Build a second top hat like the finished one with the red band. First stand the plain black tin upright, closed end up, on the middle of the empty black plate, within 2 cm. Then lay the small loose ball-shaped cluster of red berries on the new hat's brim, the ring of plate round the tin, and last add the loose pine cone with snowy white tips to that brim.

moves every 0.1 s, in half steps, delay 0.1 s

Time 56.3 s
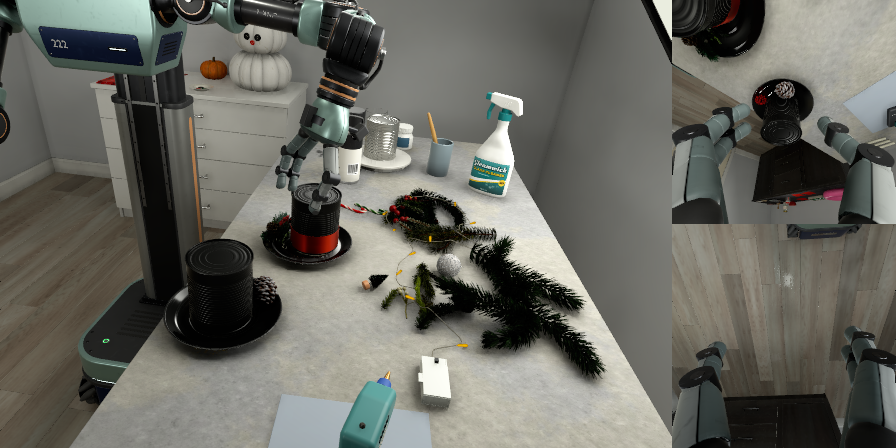C529 R291630422500600500599500487126t500425646i512574647m488574647e300588499 L488578415471594481554500416075t500547646i512455647m488455646e502526506

hold
hold
hold
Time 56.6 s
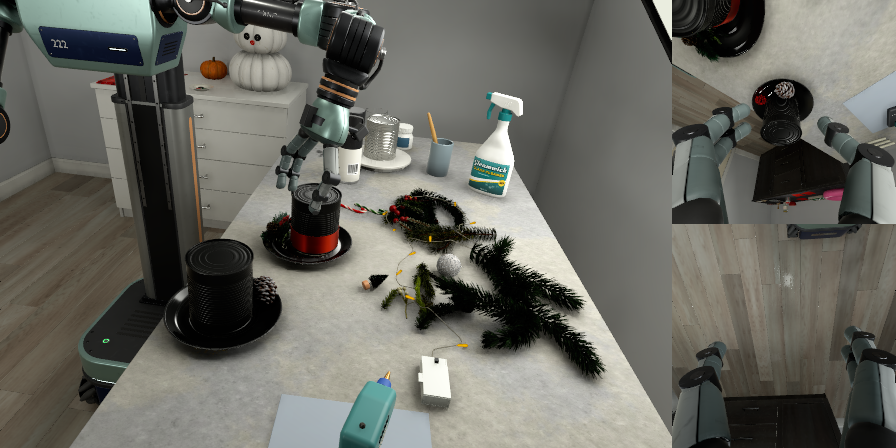C529 R291630422500600500599500487126t500425646i512574647m488574647e300588499 L488578415471594481554500416075t500547646i512455647m488455646e502526506

done
